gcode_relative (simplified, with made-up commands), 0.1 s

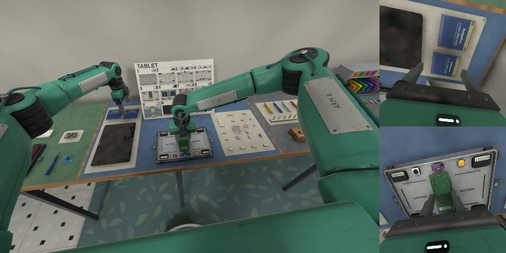R 545 -38 27, 0 0 -100, 0 -100 0, 43. L 796 258 64, -1 0 -100, 100 -1 -1, 98. Base. Camera 132 -11 574, 67 -10 -74, -14 -99 0

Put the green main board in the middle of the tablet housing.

T1 G91 G1 X-0.6 Y0.2 Z-2.1 A0.0 B0.0 C0.0 S41.4
